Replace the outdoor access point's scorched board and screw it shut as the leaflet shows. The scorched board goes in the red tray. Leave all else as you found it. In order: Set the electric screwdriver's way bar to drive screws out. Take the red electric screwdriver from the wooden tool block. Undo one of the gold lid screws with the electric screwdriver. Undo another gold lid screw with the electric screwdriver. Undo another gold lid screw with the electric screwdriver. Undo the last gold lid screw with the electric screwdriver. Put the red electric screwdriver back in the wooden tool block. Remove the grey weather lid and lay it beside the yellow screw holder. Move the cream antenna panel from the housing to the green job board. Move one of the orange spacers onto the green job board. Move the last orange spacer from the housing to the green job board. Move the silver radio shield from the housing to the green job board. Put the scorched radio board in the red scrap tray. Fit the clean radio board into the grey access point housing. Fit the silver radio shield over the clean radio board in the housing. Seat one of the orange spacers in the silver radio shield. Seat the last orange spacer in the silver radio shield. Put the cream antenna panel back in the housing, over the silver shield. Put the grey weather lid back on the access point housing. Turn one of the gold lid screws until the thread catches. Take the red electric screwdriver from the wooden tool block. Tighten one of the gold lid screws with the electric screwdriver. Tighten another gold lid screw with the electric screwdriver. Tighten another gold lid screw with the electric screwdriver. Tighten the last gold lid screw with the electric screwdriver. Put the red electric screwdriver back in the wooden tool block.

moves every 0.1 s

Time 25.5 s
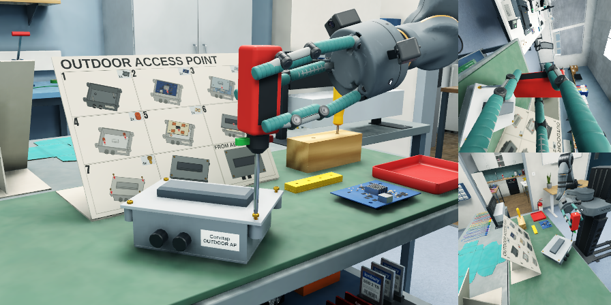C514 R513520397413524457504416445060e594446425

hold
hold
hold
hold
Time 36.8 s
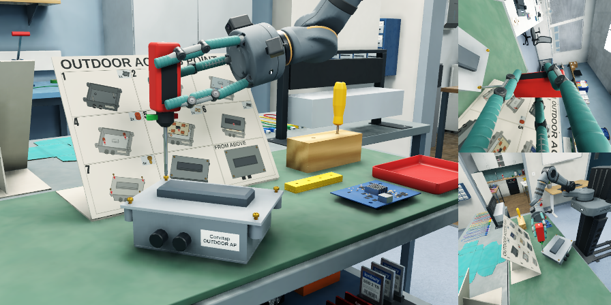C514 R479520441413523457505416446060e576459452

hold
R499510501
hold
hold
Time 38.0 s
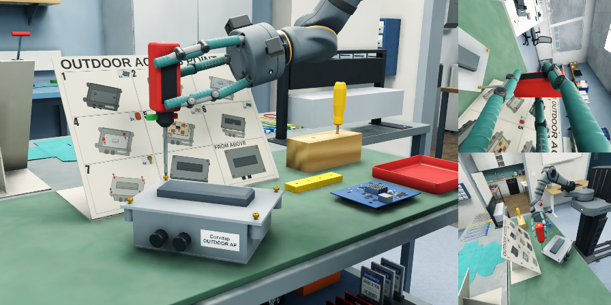C514 R479520441413523456505416446060e576459452

hold
hold
hold
hold
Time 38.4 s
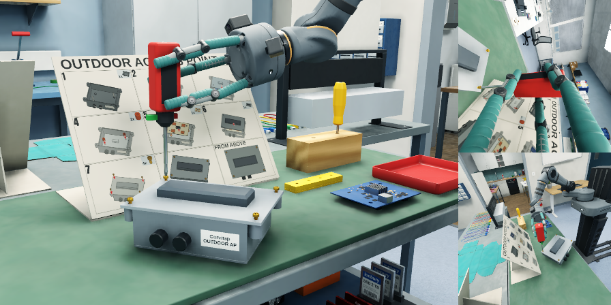C514 R479520441413523456505416446060e576459452

hold
R499508501
R499497501
R501486503500501498500
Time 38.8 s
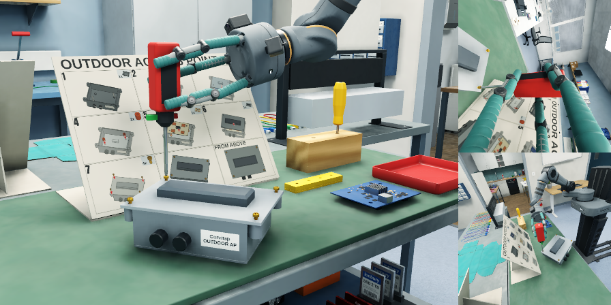C514 R478520441413524457504416446060e576459452

R508481509500505497500
R516485516501509495500
R523496523500513493500
R525506527500515491500e528484491
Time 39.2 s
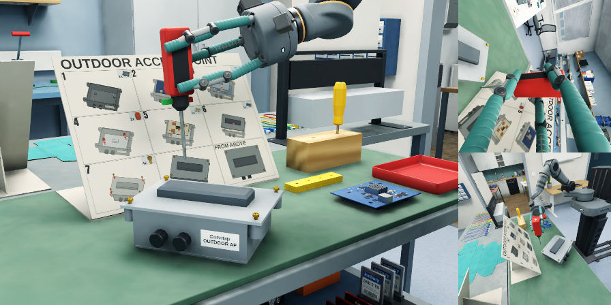C514 R485515448410531469490416446060e585449449

R527509529500516491500
R528508528500515491500
R528509529500516490500
R527510529500516490500
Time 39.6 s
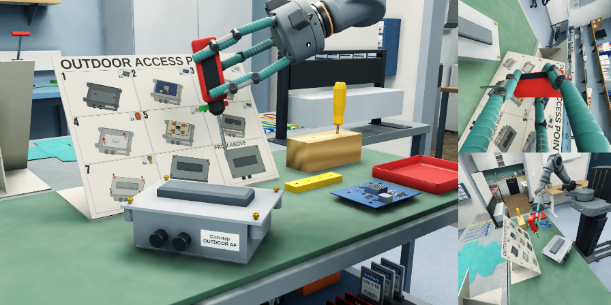C514 R497519461411544491465420452059e596443445

R527509529500516490500
R528509528500516490500
R528509529500516491500
R528508529500516491500
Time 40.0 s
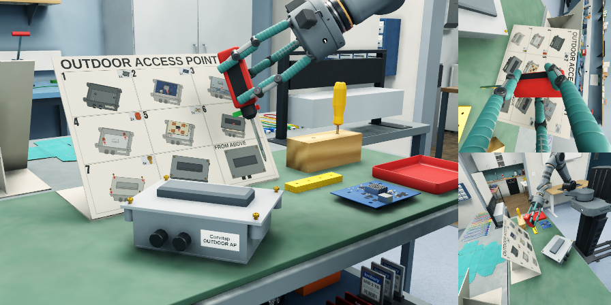C514 R509523473419557512443426464059e602438441

R528508529500516490500
R528509529500516490500
R527509529500517490500
R528508529500517490500
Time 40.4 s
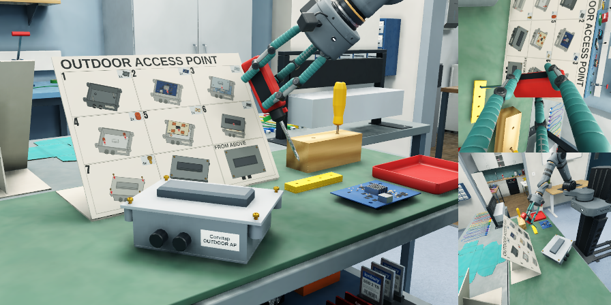C514 R522528486434569530425436481059e606436439

R528507528500516491500
R529507528500516491500
R530507527500515491500
R530507529499514492500
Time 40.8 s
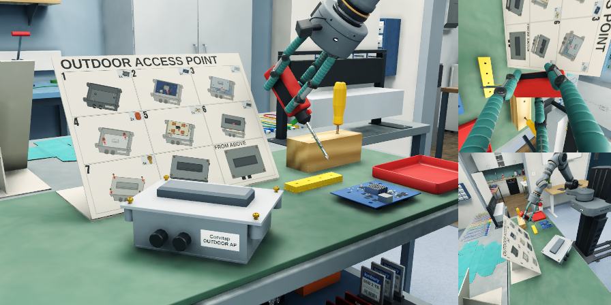C514 R535531498454578543414448501059e609441438

R533510534494513494500
R537512538490512495500
R537512538489511495500
R533512534490510495500
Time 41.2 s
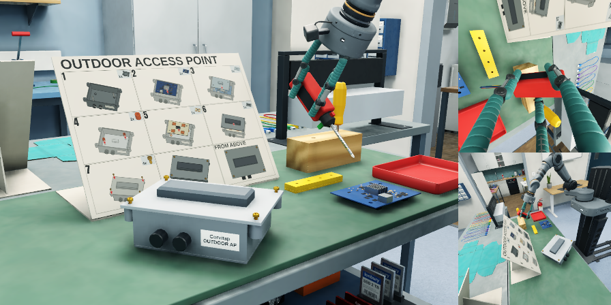C514 R551537513469587539413458524059e608441448

R520513526494506497500
R506514519498503499500
R500509510
R500502503
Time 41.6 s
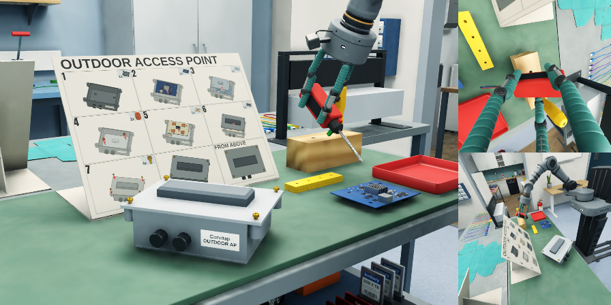C514 R556543522474590535413462532059e607446456

hold
hold
R497504503
R495509506
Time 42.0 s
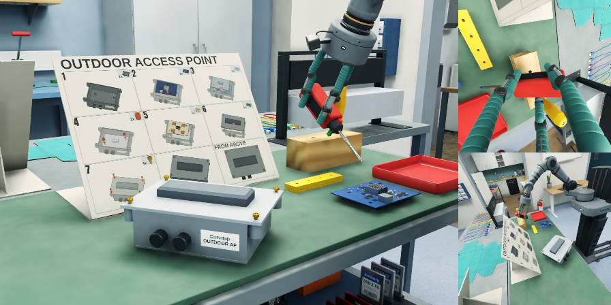C514 R556543523473590535413462532059e606446457

R494511507
R495510506
R497505503
hold
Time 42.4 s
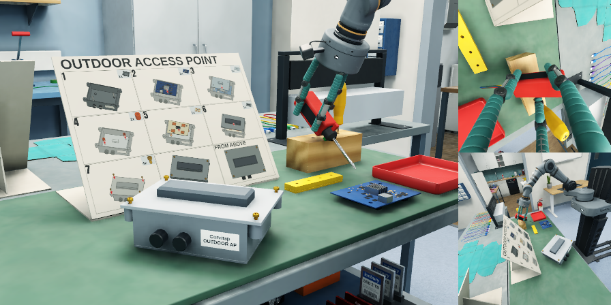C514 R553548525474590535413462532059e603449460

R501499499
hold
hold
hold
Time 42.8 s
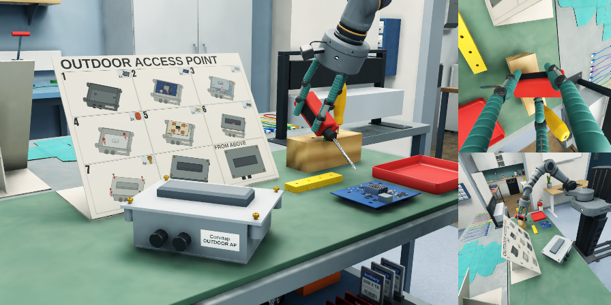C514 R554548525473590535413462532059e604449459

R504490495
R508480490501499501500
R506469492505499505500
R502463498508499508500
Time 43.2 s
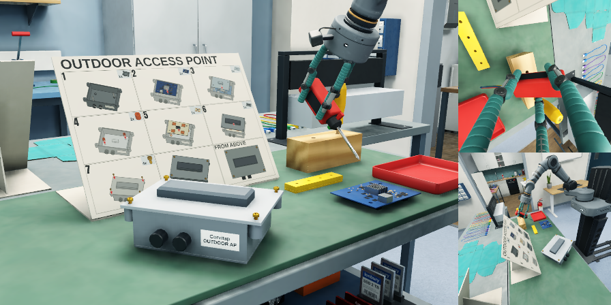C514 R556538522468586540415456529059e609444454

R499462501509499509500
R497466503509499510500
R497475503511500510500
R498483503514500511500
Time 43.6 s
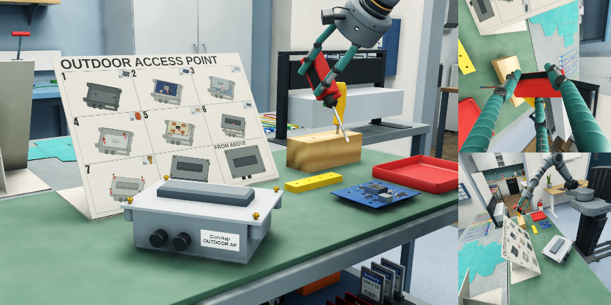C514 R554525524456572553423439519059e617439447

R498487502515500511500e509498490
R499487502515501511500e505500493
R497486502515501511500
R499487503515501511500
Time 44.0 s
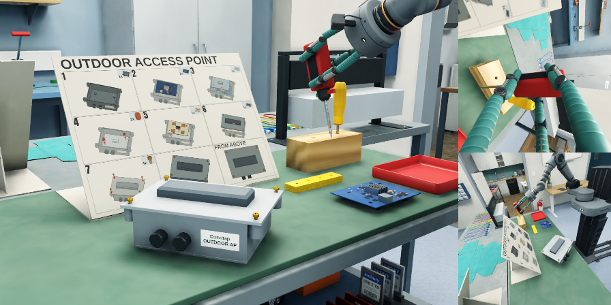C514 R554520525447549569435424504059e620440443

R498487502515500511500
R498488502514500510500
R498494502512501508500
R499500501509501506500
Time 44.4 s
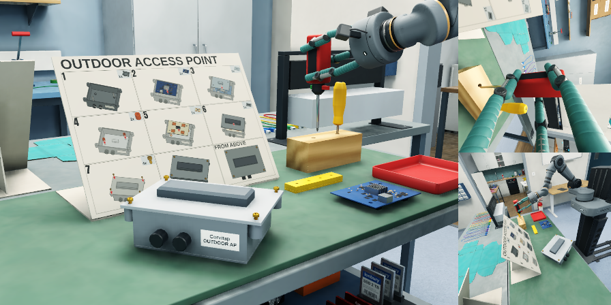C514 R553517526442527577446417489059e618446444

R499501500506500504500
hold
hold
R500499500
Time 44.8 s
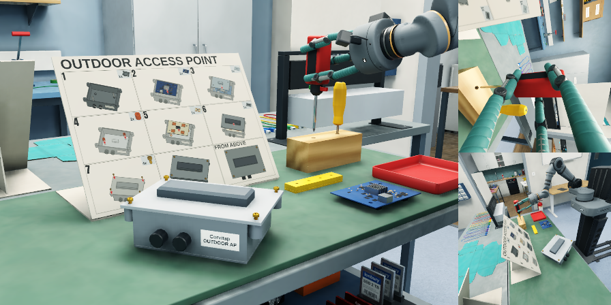C514 R553517526441523578448416486059e616449446

R500501500
R501507502499500499500
R501513503498500499500
R500520502
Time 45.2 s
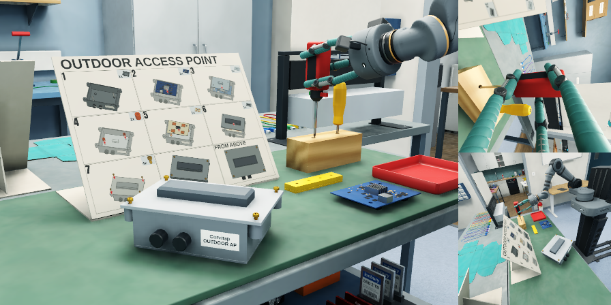C514 R553521527441525577447416488059e616450447

R500525500500500499500
R501527499
R501524499
R502520500
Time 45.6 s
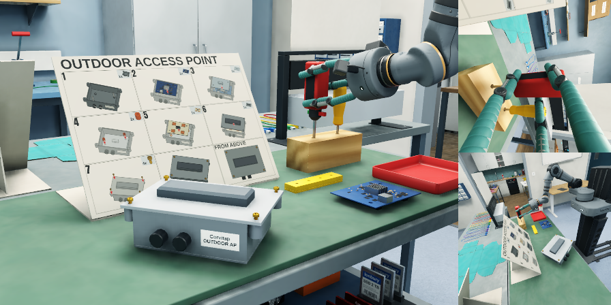C514 R553532527441525577447416487059e612459451

R501514499
R501507499
R501502499
hold
hold
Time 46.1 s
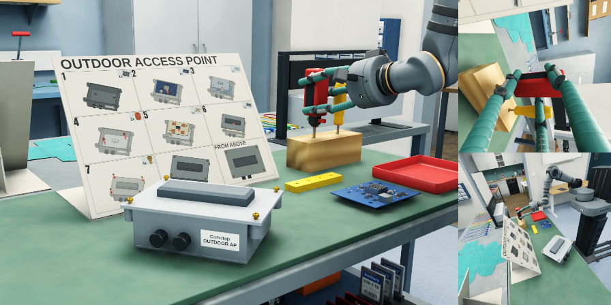C514 R553535527441525577447416487060e611462453

R501500500499500500520
hold
R500499499500500499500
R500501499
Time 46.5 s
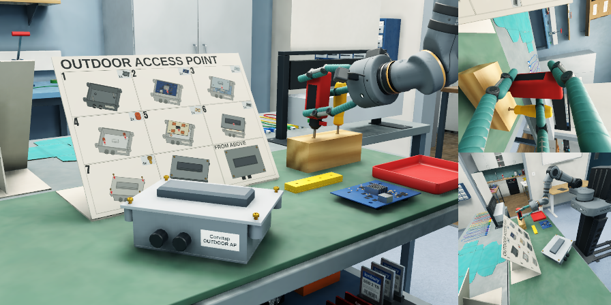C514 R553535527442526577447416488080e611462453

hold
hold
R505500494500500500510
R513499483
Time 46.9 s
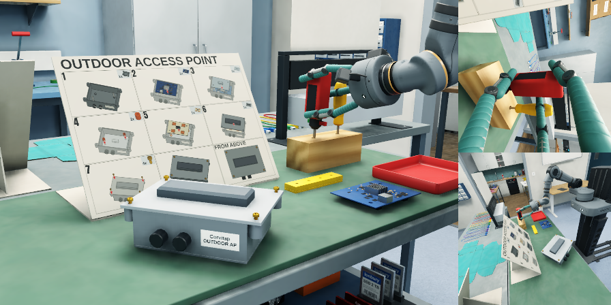C514 R555536525442526577446416488081e611461452

R521498473
R525497468
R521498468500500500496e506491486
R514499472499500501500e502493488
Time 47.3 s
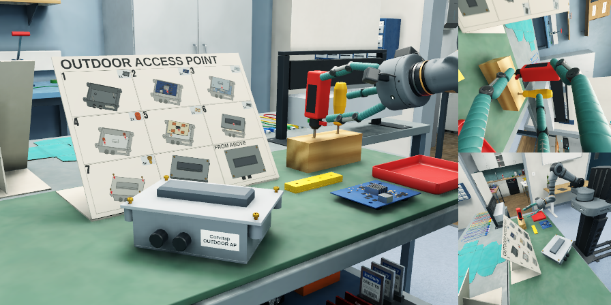C514 R564534511442526577447416488087e615458445

R506502479494502501500e499491487
R501502484488505502500e496481487
R496503486484506502500e496476487
R493504488483507502500
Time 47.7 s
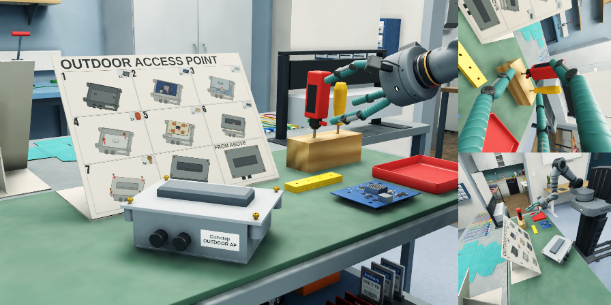C514 R564536504446539575449414508086e614451440

R491503488483507502500
R491502487483507502500
R491503487483506502500
R490503488483506502500
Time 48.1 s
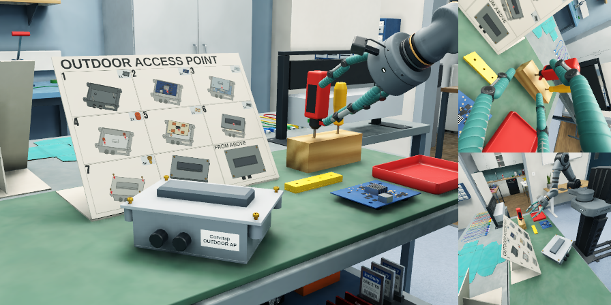C514 R560537498452555568454418534086e614442435

R489503488483506502500
R490503487483507502500
R490503486483507503500
R490503486483506503500
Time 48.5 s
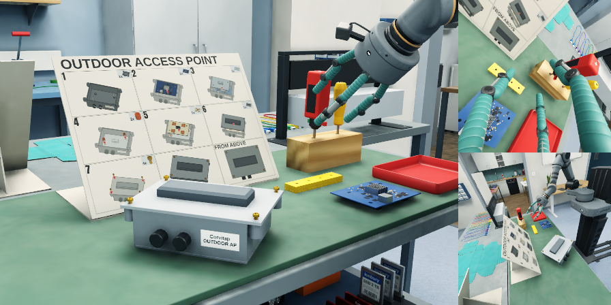C514 R555538492456570557463428559086e614437433

R490503487483506502500
R490503487483506502500
R489503487483506502500
R489502487484506502500
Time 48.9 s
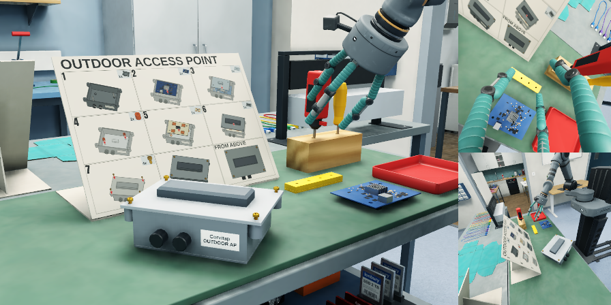C514 R551539487458581541472445579086e613434434

R489503486484506502500
R490503486483507502500
R489503486484507502500
R487503485487506501500
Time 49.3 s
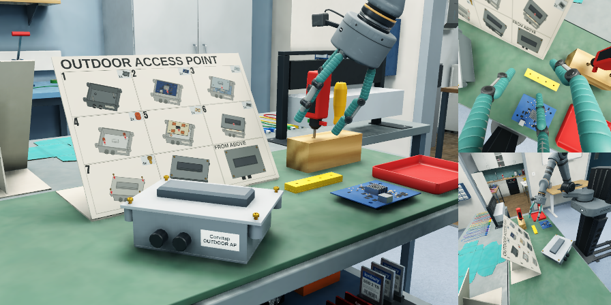C514 R546540481458587525482465592086e607431437

R485504482490506499500e474494497
R481504477493507496500e465493488
R477505473495508494500
R475507470496508494500
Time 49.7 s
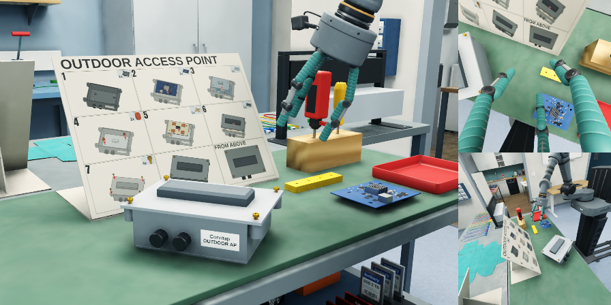C514 R537542470464592519491477597086e593429432

R475507469497508494500
R475506469496508494500
R471506465495509493500
R468506462495510492500
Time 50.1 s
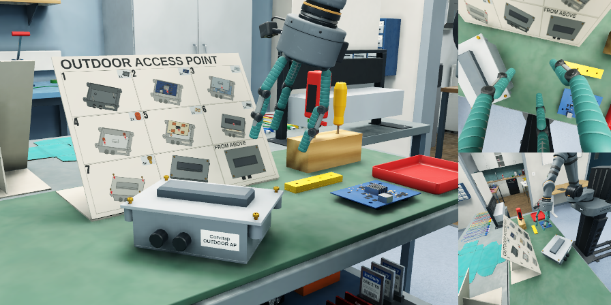C514 R524544455475596514502485599086e575429420

R467507460495511492500
R466506459495511492500
R466506459494510492500
R466506459494510493500
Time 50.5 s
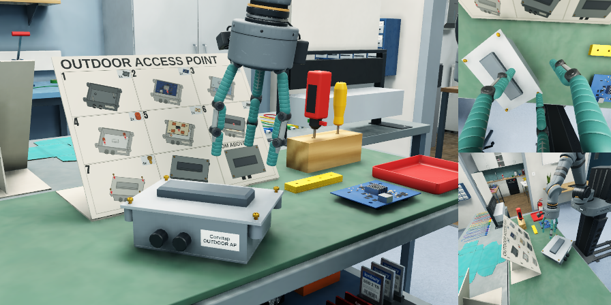C514 R509547437489599508517493598086e557433409

R465506459494510493500
R467506460494510494500
R472505466495508495500
R479503474496506496500
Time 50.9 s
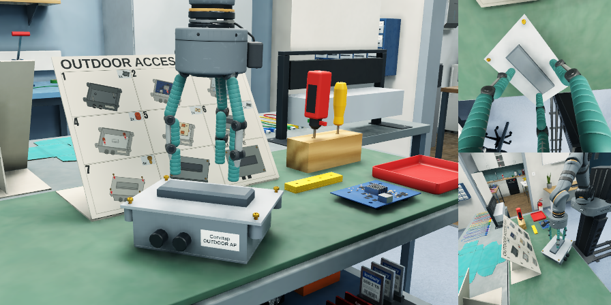C514 R496549421500600502530499595086e542440403

R489502487
hold
hold
R501499501
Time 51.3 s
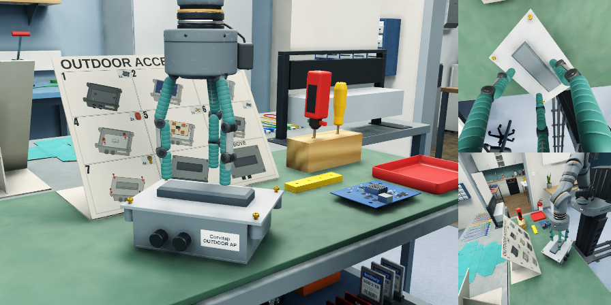C514 R494549419500600500531499595086e540442402

hold
R500503500
R501513501499500500500
R502520501
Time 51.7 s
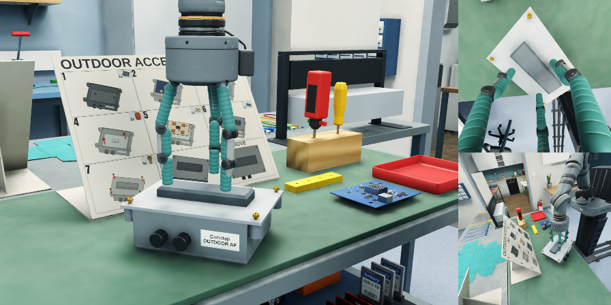C514 R495553420500600500531500595086e539443403

R502519501
R500513500500500501500
hold
hold
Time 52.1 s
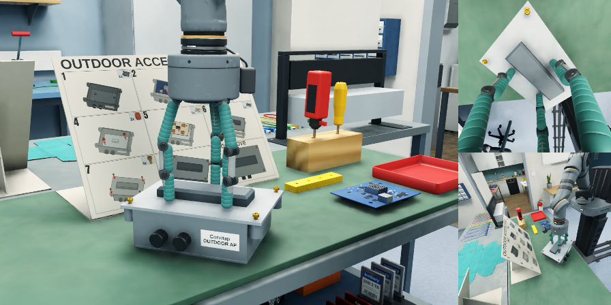C514 R495558420500600499531501595086e537445404

hold
R500500500500500500464
hold
hold
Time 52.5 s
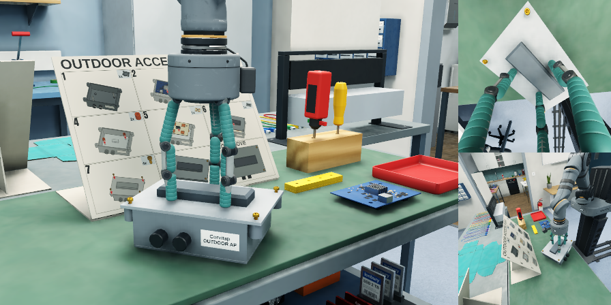C514 R495558420500600499531501595075e537445404

hold
hold
hold
hold
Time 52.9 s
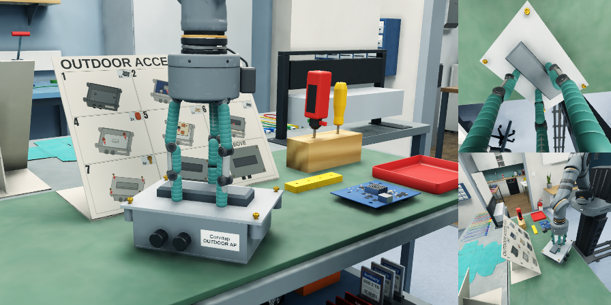C514 R495558420500600499531501595063e537445404

hold
hold
hold
R500492500
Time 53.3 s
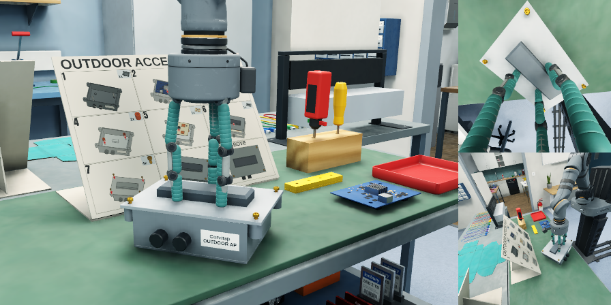C514 R495557420500600499531501595062e537445404

R500486500
R500489500
R500496500
R500499500
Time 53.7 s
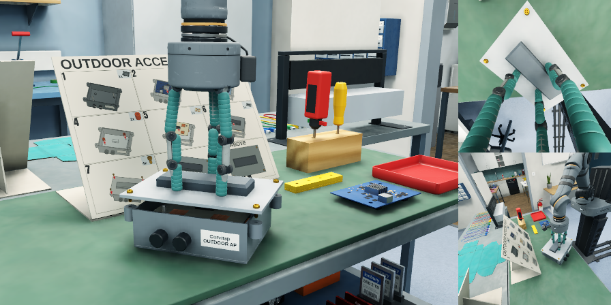C514 R495554420500600499531501595062e539443403

hold
hold
R504488505500498500500
R509479512500495500500
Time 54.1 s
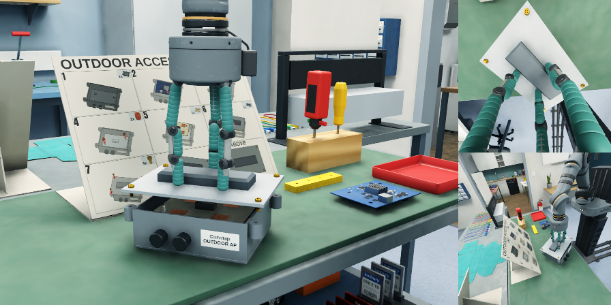C514 R496550421499600500529501596062e540442404

R519485524500490500500
R528496536500484500500
R531501542500482500500
R531502543500482499500
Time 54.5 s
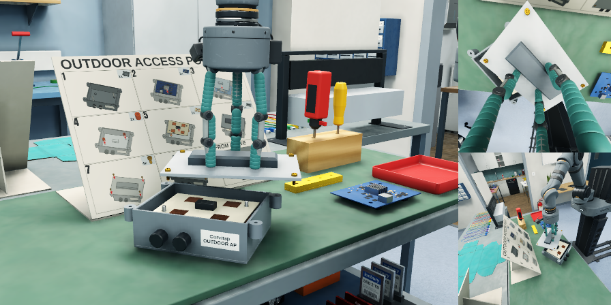C514 R508548437499600499506501600062e548438412

R531502542500482499500
R531502542500482500500
R532502542500482500500
R532502542501481499500
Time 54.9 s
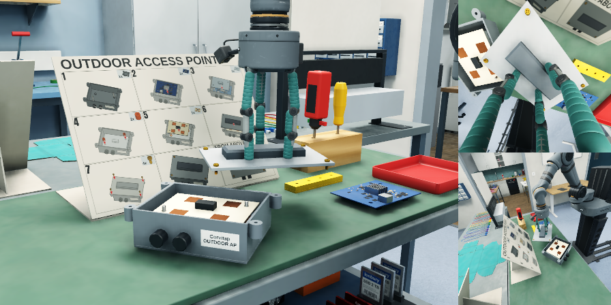C514 R522550455500600498477502597062e556438425

R531501542501481499500
R531502542500482500500
R531503541500482500500
R529506539501482500500
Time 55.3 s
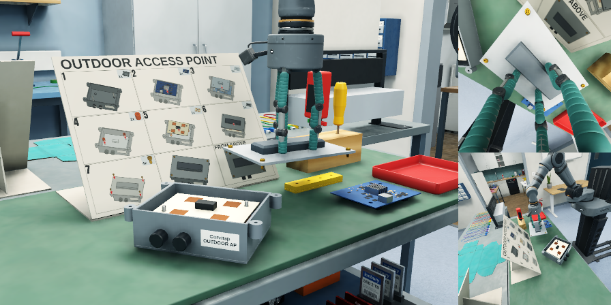C514 R536551473501600498451502587062e563439437

R522516531501486500500
R515527521501492500500
R508533511501496500500
R503533503
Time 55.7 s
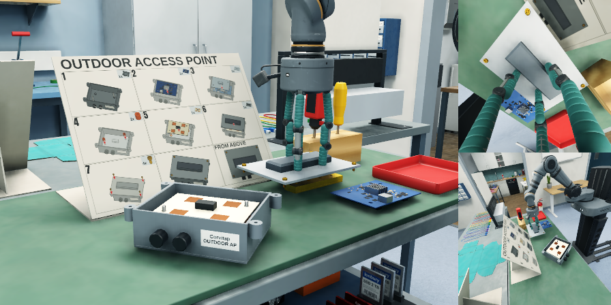C514 R542563481501600498441502581062e565445448

R500525500
R499515499
R500506499
R500501499
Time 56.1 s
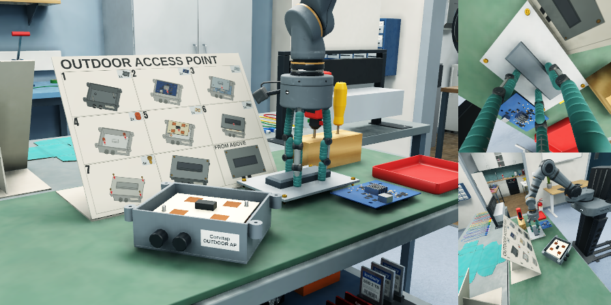C514 R542569481500600499441501581062e562449451

hold
hold
R500500500499500500523
hold
hold
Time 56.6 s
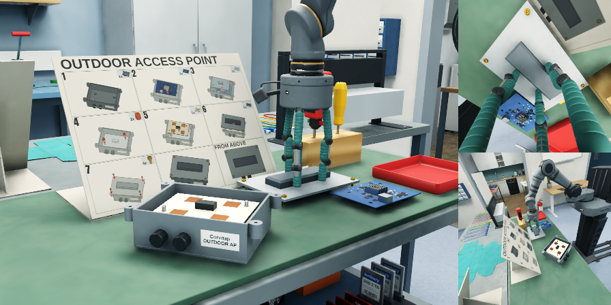C514 R542570481500600498441502581067e562449452

hold
hold
hold
R500492500
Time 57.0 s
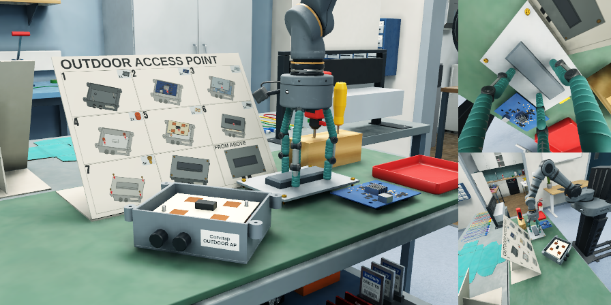C514 R542569481500600498441502581086e562449452

R500477500
R497464495501500500460
R492459487500502500460
R483468475500505501460
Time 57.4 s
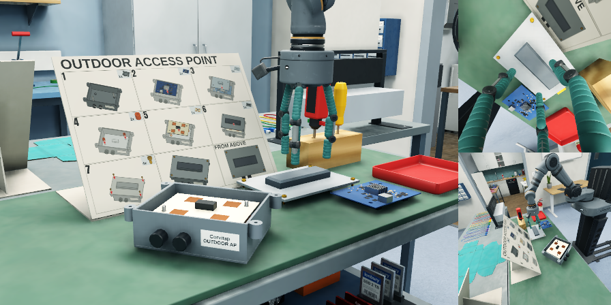C514 R540556478500600499442501581080e566442444

R474486464500508502460
R469499456500509502463
R467502454500509502500
R468501454500509502500
